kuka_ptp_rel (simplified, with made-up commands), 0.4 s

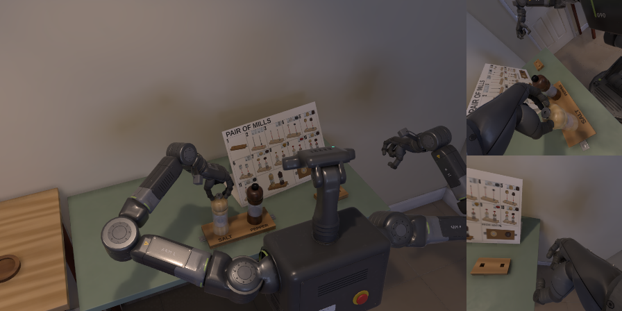R joints 146 110 -105 115 -89 81 -147, 370 -471 175, 12 38 -92, 95 -30 0, 29, tips 16 17 107, 16 77 107, 6 43 74, -10 40 66, -21 40 59. L joints 115 56 -88 107 127 -74 -38, 419 157 191, 0 1 -100, 1 100 1, 29, tips 15 -24 124, 24 -68 125, 6 -69 125, -10 -40 63, -22 -40 55. Torso joints 200. Base. Camera -531 452 1164, 73 -27 -63, -36 -93 -2

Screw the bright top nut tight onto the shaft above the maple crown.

R: PTP_REL {A1 0.07, A2 -0.07, A3 0.17, A4 -0.01, A5 0.08, A6 0.15, A7 0.05}
L: PTP_REL {A1 11.23, A2 2.90, A3 -8.07, A4 14.82, A5 -25.95, A6 6.17, A7 56.23}
L: GRIP(29.5)
L: SET_ring({ring_x 0.1, ring_y 0.0, ring_z 1.4})
L: SET_little({little_x -0.3, little_y -0.3, little_z 3.3})
SET_torso({t1 -0.9})
